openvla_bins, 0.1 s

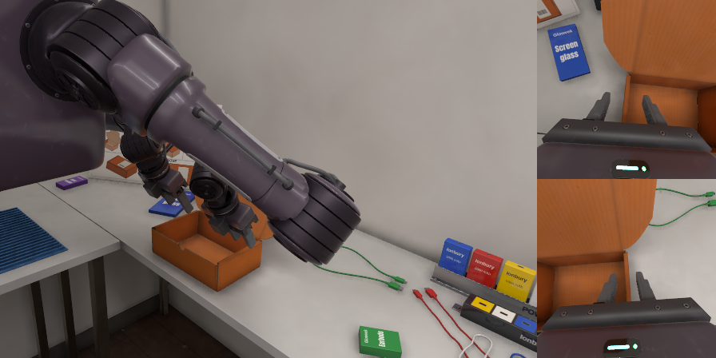R -56 133 971, 27 65 71, 78 29 -56, 34. L -226 62 1093, 26 65 71, 79 28 -55, 58. Base. Camera 1387, 8 -93 -37

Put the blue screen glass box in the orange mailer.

129 125 124 128 128 128 78 125 124 129 126 124 128 226 128 128 128
